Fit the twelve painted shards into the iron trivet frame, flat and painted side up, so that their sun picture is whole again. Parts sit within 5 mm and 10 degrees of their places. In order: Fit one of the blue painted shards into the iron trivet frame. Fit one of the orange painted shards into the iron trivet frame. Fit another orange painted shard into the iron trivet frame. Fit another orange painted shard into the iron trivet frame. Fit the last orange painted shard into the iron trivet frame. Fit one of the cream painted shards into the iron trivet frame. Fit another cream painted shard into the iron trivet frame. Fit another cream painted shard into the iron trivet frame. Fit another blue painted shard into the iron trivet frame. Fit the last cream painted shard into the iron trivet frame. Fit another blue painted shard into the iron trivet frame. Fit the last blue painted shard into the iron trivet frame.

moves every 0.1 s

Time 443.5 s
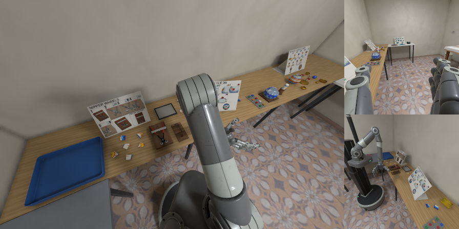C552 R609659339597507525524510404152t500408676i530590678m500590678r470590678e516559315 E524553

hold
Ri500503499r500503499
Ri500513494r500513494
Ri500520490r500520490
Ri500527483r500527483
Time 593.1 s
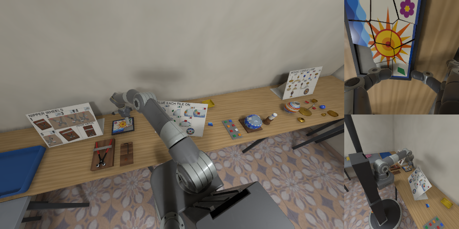C552 R398727410504600502472500596044t500465657i530617663m500533660r470619662e465611356 E475553

Ri500510492r500506495
Rr500504496
hold
R501496499t500503500m500498499
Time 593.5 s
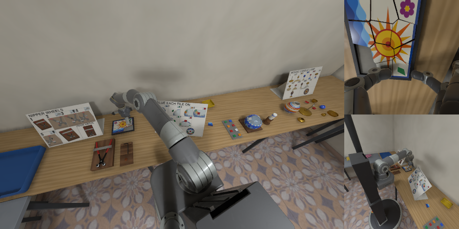C552 R398727410504600502472500596044t500465657i530624657m500533660r470621661e465611356 E475553

R502489498t500505499i500497503m500495498r500501499
R504478497t500502500i500501500m500498500r500505496
R508468493t500500501m500500501
R514463488501500501500e520454501
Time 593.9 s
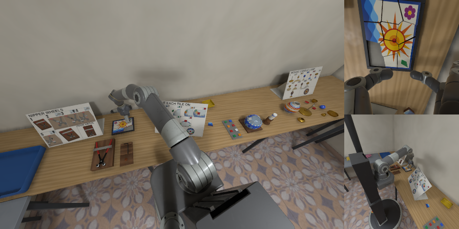C552 R400716407504600502472499596039t500468658i530624658m500530660r470622659e467601356 E475553

R522463483502500502500
R528465479503500503500
R532468476503500504500r500502498
R535471474503500505500
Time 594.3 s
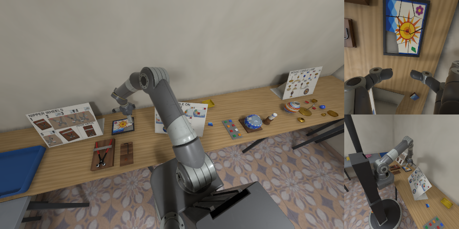C552 R413701398498600508472491596040t500467658i530623658m500531660r470623659e481575354 E475553

R540473473504500505500
R543475471504500505500
R545478470504500504500r500503497
R547481471504500504500
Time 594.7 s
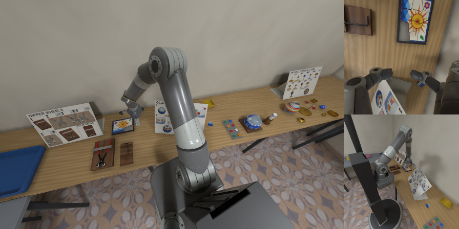C552 R432690385489598516473481594040t500467658i530623658m500531660r470623659e496552342 E475553

R549483472503500503500
R551484472503500502500e530468466
R552485473503500502500
R552487474503501501500
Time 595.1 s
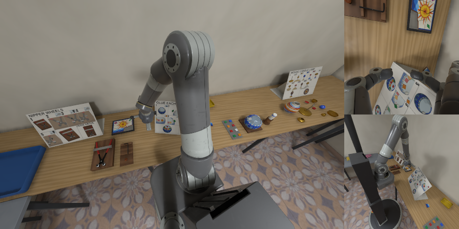C552 R455683373485596523474474593040t500467658i530623658m500531660r470622659e509537325 E475553

R553488475502502500500
R552490477501502499500
R550492481498502497500e521488469
R547493484494502495500e516492474
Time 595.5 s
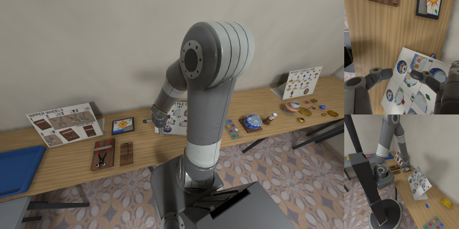C552 R476679365487596524476473593040t500467658i530623658m500531660r470622659e518528308 E475553

R544493487491502494500i500502498e510494479
R542493488490502494500
R546494488489503494500
R551495489488503495500
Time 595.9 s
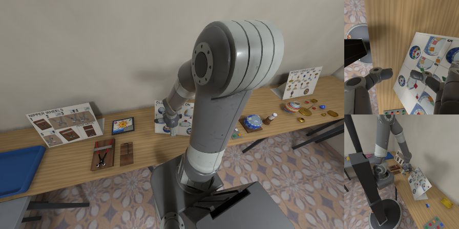C552 R499676358496599510478490597040t500467658i530623659m500531660r470622659e522526299 E475553

R554495491490503496500
R556495492492504497500
R558496493495505498500
R559497495498505499500
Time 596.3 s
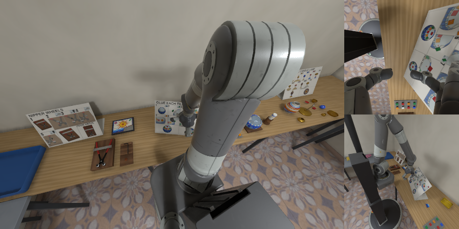C552 R525674354499600501484499599040t500467658i530623659m500531660r470622659e526525295 E475553

R560499498500505499500
R561500501502505498500
R561501505506506497500
R559502508509506495500
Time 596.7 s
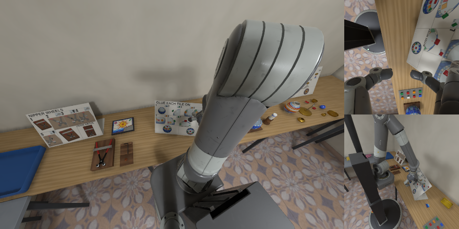C552 R551674355501600507493493599040t500467658i530623659m500531660r470622659e530526294 E475553

R556504510511506492500
R554506514512506491500
R553508519511507492500
R553510523508507494500
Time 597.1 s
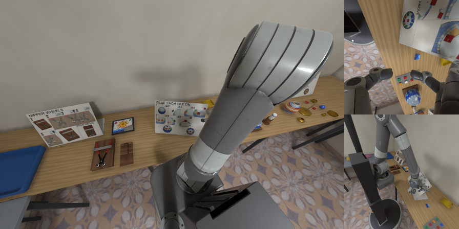C552 R572677361512597521500479598040t500467658i530623659m500531660r470622659e538527299 E475553

R552513528503506497500
R549517533499506500500e538520535
R544521538495506503500e540526539
R539524541493506505500e539532542
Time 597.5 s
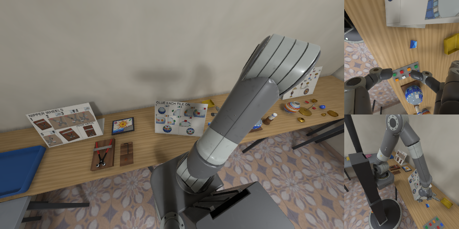C552 R595685377512598517511482598040t500467658i530623659m500531660r470622659e554536313 E475553

R532529541492504506500
R525534540492503507500
R519541536492502506500
R513545531493500505500
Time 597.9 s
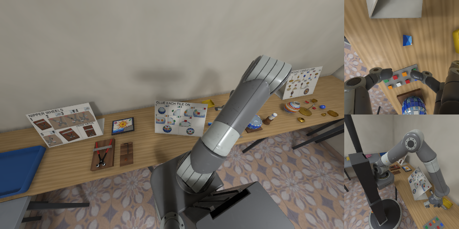C552 R605702393502600503516497599040t500467658i530623659m500531660r470622659e570555332 E475553

R507545522496500503500
R503540513498500501500
R501530506
R500519502
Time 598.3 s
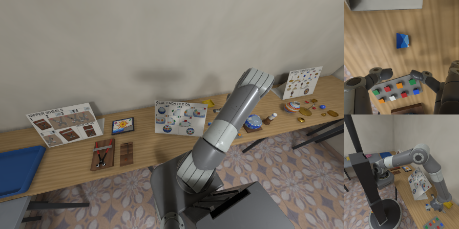C552 R607717398499600499516501599040t500467658i530623659m500531660r470622659e576572343 E475553

R500509500
hold
hold
hold
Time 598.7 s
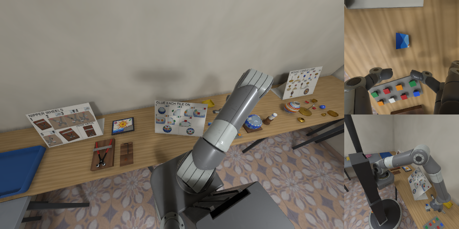C552 R607719398500600500516500599040t500467658i530623659m500531660r470622659e576573344 E475553

R496507501
R490514502
R481518503
R475516504
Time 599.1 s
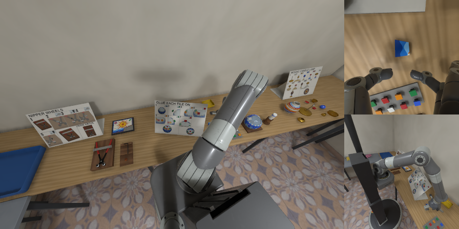C552 R600725399500600500516500599040t500467658i530623659m500531660r470622659e575576347 E475553

R471512505
R471509504
R476506504
R482504503
